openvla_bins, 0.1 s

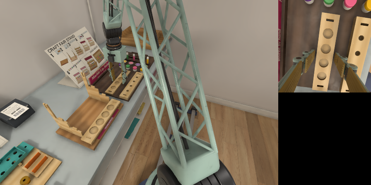R -146 -98 973, 0 72 70, 93 26 -27, 71. Base. Head -38 44. Camera 1443, 0 -72 -70

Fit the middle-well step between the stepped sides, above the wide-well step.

128 128 128 128 129 129 44 128 128 128 128 128
